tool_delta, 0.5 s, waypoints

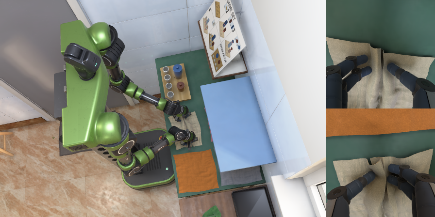R -65 1810 515, -1 100 0, -99 -1 -13, 21, tips 0 -18 143, 12 22 145, -12 19 145. L -102 1809 689, -2 100 -1, 97 2 25, 31, tips 0 20 143, 12 -31 146, -12 -23 146. Base. Camera 1825, -12 91 39, 99 13 0

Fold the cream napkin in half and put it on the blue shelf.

R500500504500500500539t500478502i500517501m500520502 L501500503500500500528t500520502i500497501m500487501 B500500500
